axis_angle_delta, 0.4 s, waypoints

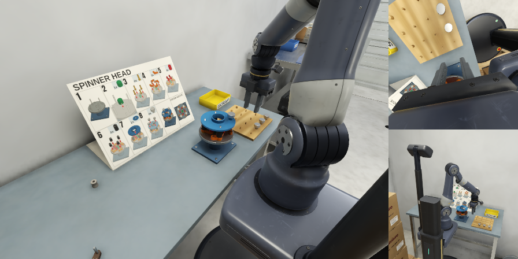R 288 -218 946, 0 1 -100, -99 11 0, 34. Base. Camera 43 424 1314, 51 -62 -60, -76 -65 3

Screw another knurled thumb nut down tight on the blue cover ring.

position: -1.4 -6.5 -6.1; rotation: -0.02 0.00 1.00 38.1
base: 0.0 0.0 0.0
